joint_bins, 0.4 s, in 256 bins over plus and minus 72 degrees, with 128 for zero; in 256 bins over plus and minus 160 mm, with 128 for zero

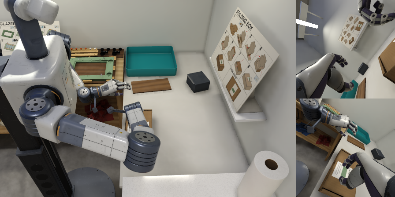R joints 86 30 -117 118 62 -29 23, 366 23 939, -8 2 -100, 19 98 1, 34, tips 15 23 124, 24 71 125, 6 71 125, -10 40 66, -22 39 59. L joints -25 51 -46 128 -89 -73 88, 353 255 952, 78 35 -51, -59 19 -78, 60, tips 15 -9 125, 24 -84 125, 6 -84 125, -10 -40 66, -22 -39 60. Torso joints 795. Base. Camera 328 -779 1854, 11 72 -68, 99 -15 1

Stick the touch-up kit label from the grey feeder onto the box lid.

144 148 119 143 146 131 110 90 128 128 128 128 128 128 128 128 128 128 128 128 128 128 128 128 128 128 128 128 128 129 158 128 128 128 128 128 128 128 128 128 128 128 128 128 128 128 129 128 128 128
